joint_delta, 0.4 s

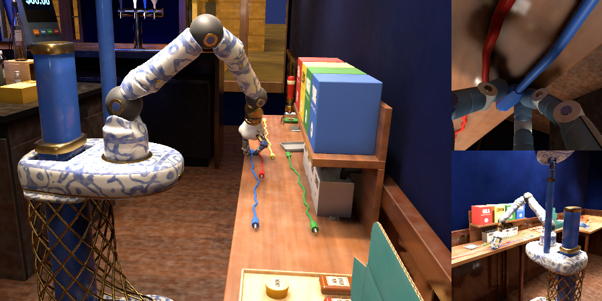R joints 3 45 42 110 -7 30 -152, 406 322 18, -14 40 -90, -99 -14 9, 9, tips 0 -29 145, 2 -1 147, -7 -1 149. Torso joints 545. Base. Camera 623 -1241 503, -18 94 -29, 98 19 1

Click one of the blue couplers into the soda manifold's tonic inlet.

R601401574534535559481525t500523491i467483469m536484468 B500500500
